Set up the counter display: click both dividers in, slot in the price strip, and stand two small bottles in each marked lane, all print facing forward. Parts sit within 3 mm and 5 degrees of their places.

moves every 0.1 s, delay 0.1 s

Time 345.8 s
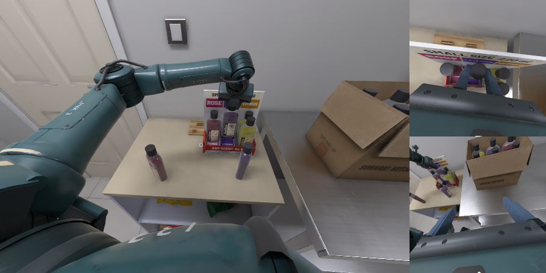C542 R623526237493559581600504506110e593542147 L525575374509584554599500484032e446534329 E520542

L500521500
L500511499
L500503499
hold
hold
L501500500
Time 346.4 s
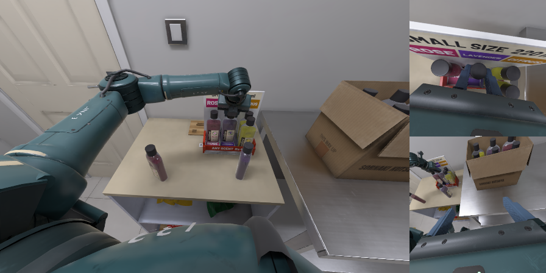C542 R623526237493559581600504506110e593542147 L525582374509584553599499484032e446537329 E520542

L501502501
L501502501
L500502500500500500513
hold
hold
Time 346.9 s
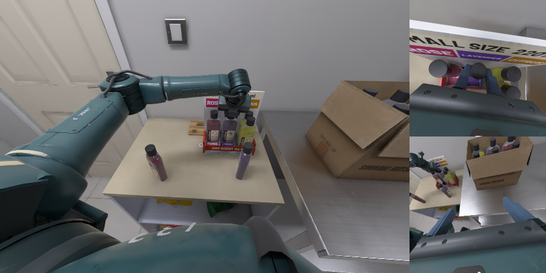C542 R623526237493559581600504506110e593542147 L525583375509584554599499484042e446538330 E520542

L500500500
hold
hold
L499486496
L499474491500502500500
L501477485498508500500
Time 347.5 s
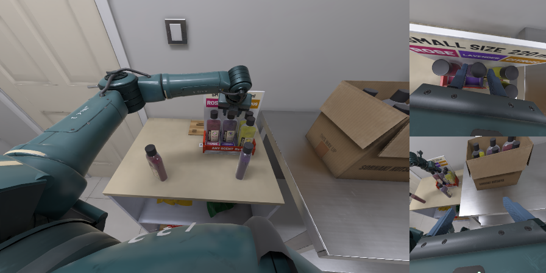C542 R623526237493559581600504506110e593542147 L525577373510584553598499483045e445535329 E520542

L503489481495513502511
L505496481494516502500
L506500481494517502500
L505502481494517502500
L505502482494517503500
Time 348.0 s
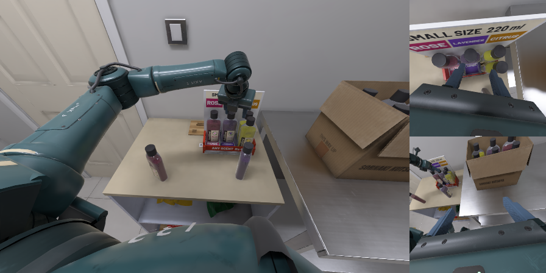C542 R623526237493559581600504506110e593542147 L527574363521589540589499455056e442534329 E520542

L505502482495517504500e500498500
L505501482495517504500e501498500
L504501482495517503500e501499500
L503502482495516504500
L503501483496516505500
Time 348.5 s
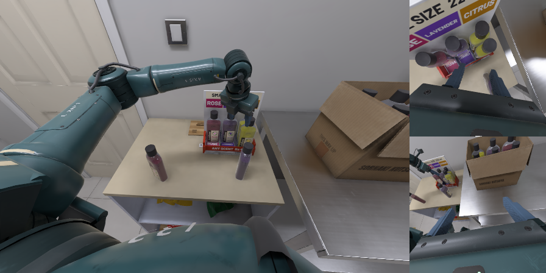C542 R623526237493559581600504506110e593542147 L530575352524594524570500429056e442534329 E520542

L504501483496517505500
L503502483496517505500
L503502483496517505500
L503501483497516505500
L502501483498516505500
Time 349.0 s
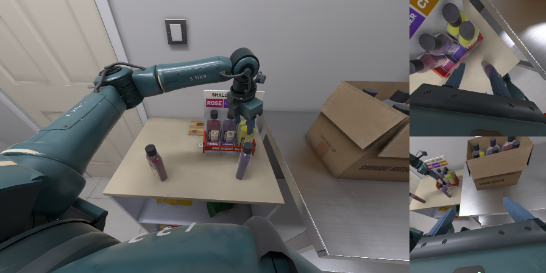C542 R623526237493559581600504506110e593542147 L532576343521597510544500410056e446534329 E520542

L502501483498517506500
L503502482498517506500
L502502482498516506500
L502502481499516506500
L503501483500514505500
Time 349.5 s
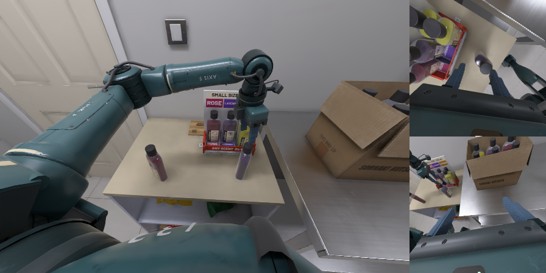C542 R623526237493559581600504506110e593542147 L533577334512599502516500401056e451533329 E520542

L503501486500511504500
L501500492499506503500
L500500497499502501500
hold
hold
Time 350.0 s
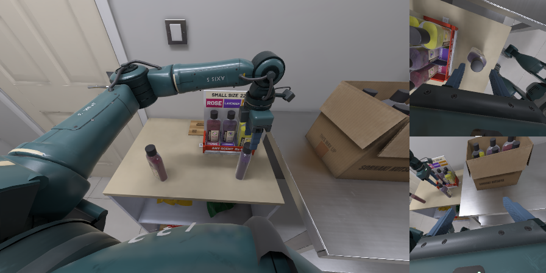C542 R623526237493559581600504506110e593542147 L534577329507600500502500400056e455533329 E520542

L500514501500498500500
L501528501500497500500
L501527501
L500519500501500500490
L500510500
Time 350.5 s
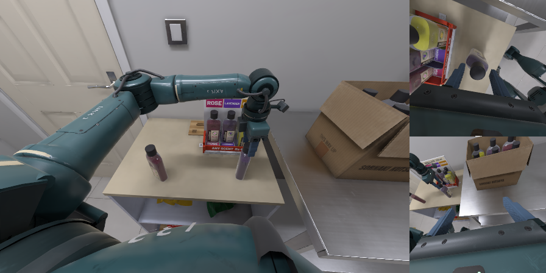C542 R623526237493559581600504506110e593542147 L534587329507600501505500400055e455538329 E520542

L500504500500500500500
hold
hold
L500500500500500500460
L500500500500500500460
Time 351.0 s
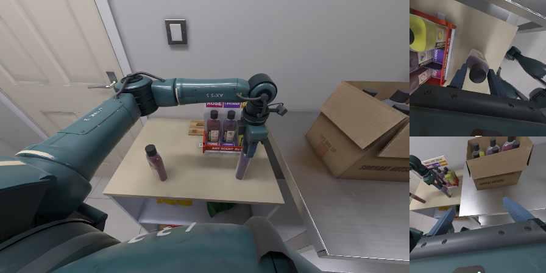C542 R623526237493559581600504506110e593542147 L534589329507600501505500400038e455538329 E520542

L500500500500500500462
hold
hold
hold
L499490501500502500500
L498480504500505500500
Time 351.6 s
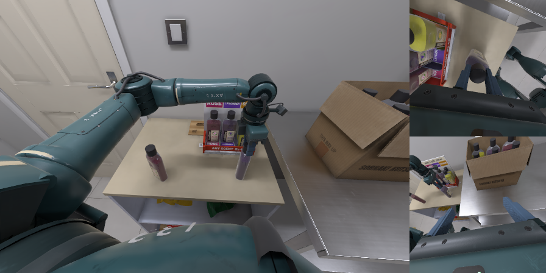C542 R623526237493559581600504506110e593542147 L534588329507600501504500400032e455538329 E520542

L497479508500510500500
L496484511500515500500
L494487513500517500500
L494488515500517499500
L493487516500516499500
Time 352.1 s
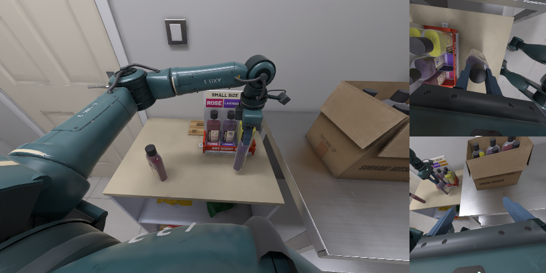C542 R623526237493559581600504506110e593542147 L531579336507600498477500403032e453534329 E520542

L493487517500516500500
L492486520500517500500
L492486521501517500500
L492487519501517500500
L494489516500517500500
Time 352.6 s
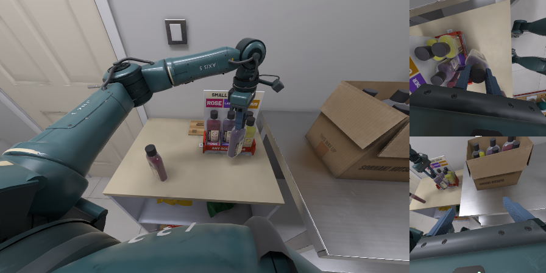C542 R623526237493559581600504506110e593542147 L527572346507600497447501415032e451531329 E520542

L495491513500517500500
L497494510500517500500
L497495508500517500500
L498496507500516500500
L498498508501517500500
